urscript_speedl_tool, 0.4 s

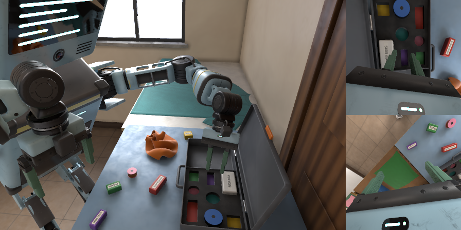R -233 360 371, 0 100 0, 59 0 81, 110. L 134 517 554, -16 90 -41, -93 0 36, 35. Base. Camera 603, 0 50 87, 100 0 0

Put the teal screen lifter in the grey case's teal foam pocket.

speedl(in_tool([0.000, 0.000, 0.000, 0.00, 0.00, 0.00]), a=5) # right
rq_move(0) # right
speedl(in_tool([-0.202, 0.050, -0.106, -0.01, -0.39, 0.00]), a=5) # left
rq_move(175) # left
set_base([0.000, 0.000, 0.000])
